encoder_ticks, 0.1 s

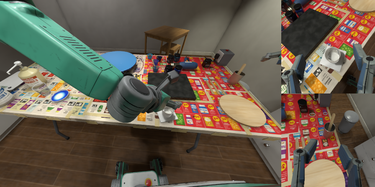R joints 153 96 45 118 52 79 55, 477 -637 264, 65 -40 -64, -53 -85 0, 45. L joints 118 4 70 129 39 54 103, 354 -132 195, 50 -62 -60, -78 -62 0, 90. Torso joints 226. Base. Head -4 47. Camera 121 -10 479, 67 -5 -74, -7 -100 0
3784,3145,2559,3396,2641,2941,2668,45,3392,2093,2847,3515,2488,2657,3221,90,226,0,0,2048,2000,2587

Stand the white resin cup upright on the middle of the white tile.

done
